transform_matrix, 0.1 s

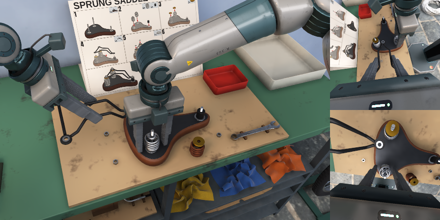R 519 29 73, -1 0 -100, -1 -100 0, 58. L 599 155 161, -1 -58 -82, -100 0 1, 50. Base. Camera 109 207 676, 61 -31 -73, -38 -92 8
right matrix: 1.000 -0.006 -0.006 0.519 -0.006 -1.000 -0.004 0.029 -0.006 0.004 -1.000 0.073; gripper: 0.058
left matrix: 0.003 -1.000 -0.007 0.599 -0.818 0.002 -0.576 0.155 0.576 0.007 -0.818 0.161; gripper: 0.050
base: 0.000 0.000 0.000

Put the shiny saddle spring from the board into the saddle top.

right matrix: 1.000 -0.006 -0.006 0.519 -0.006 -1.000 -0.003 0.028 -0.006 0.003 -1.000 0.079
left matrix: 0.002 -1.000 -0.006 0.599 -0.818 0.002 -0.575 0.155 0.575 0.006 -0.818 0.162; gripper: 0.040
